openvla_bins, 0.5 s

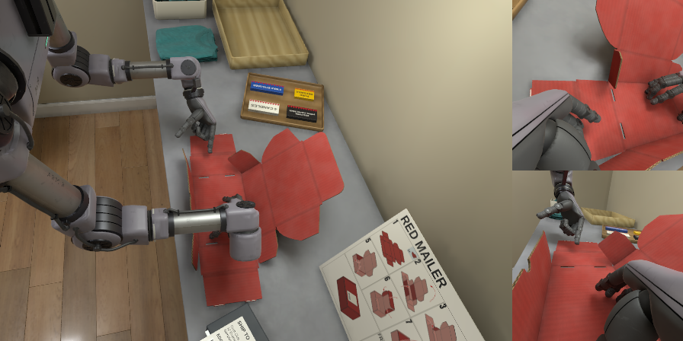R -100 133 1091, -51 29 81, 34 -80 50, 96, tips 15 -13 122, 26 104 125, 5 106 125, -16 106 122, -40 102 103. L -188 -88 1184, -36 92 -13, -75 -37 -54, 69, tips 15 12 123, 25 -101 126, 5 -43 74, -11 -40 66, -27 -37 59. Base. Camera 986, 12 -58 -80

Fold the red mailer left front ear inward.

128 128 128 128 128 128 235 128 128 128 128 128 128 128 128 128 128 128 128 128 128 128 62 135 123 139 107 92 185 128 128 128 128 128 128 128 128 128 128 128 128 128 128 128 128 128 128
